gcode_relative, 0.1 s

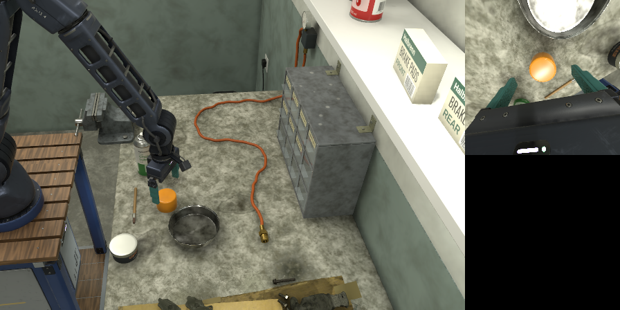R 623 -122 85, 0 0 -100, -50 -87 0, 110. Camera 680 -1052 1028, 11 74 -66, 99 -13 3

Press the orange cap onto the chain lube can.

G4 P0
